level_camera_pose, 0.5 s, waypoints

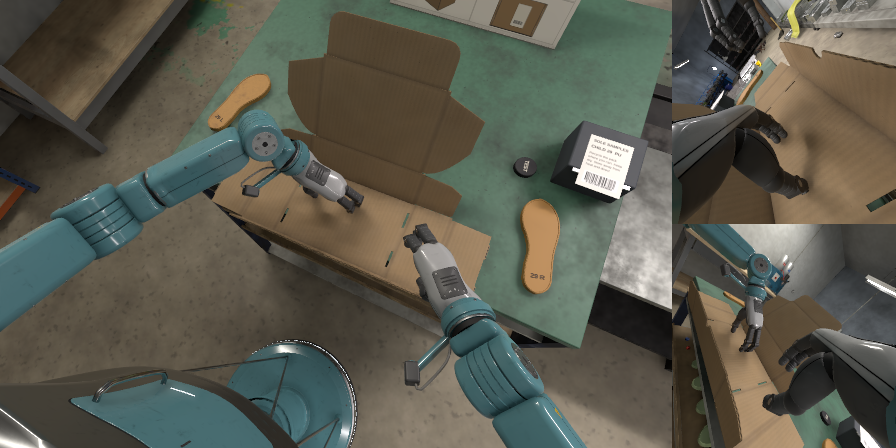R 83 579 133, -11 93 35, -19 -37 91, 50, tips 15 14 124, 21 79 125, 4 79 125. L -66 689 294, 5 100 8, -93 1 38, 69, tips 14 -5 125, 21 -88 125, 4 -89 125. Base. Camera 707, -8 94 33, 100 8 0
R521645283489593535481463591050t500500500i500500500m500500500 L483672323505600508407501538069t500500500i500500500m500500500 B500500500

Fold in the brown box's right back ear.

R539649289478595523486474595050 L483675323505600507407502538069t501500500i501500500
